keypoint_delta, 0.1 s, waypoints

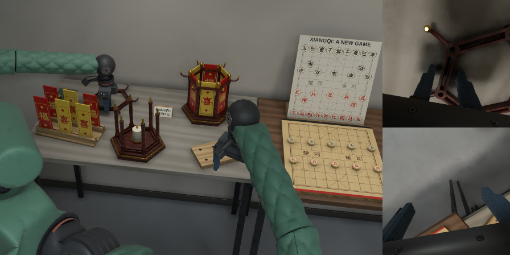R 168 957 983, 0 100 -1, -86 1 51, 110. L -307 1239 1662, 0 100 0, 7 0 100, 34. Base. Camera 1256, 3 63 78, 100 -4 0

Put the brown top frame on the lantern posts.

R500500500499500500499499500 L500503501500500498500499498 B500500500
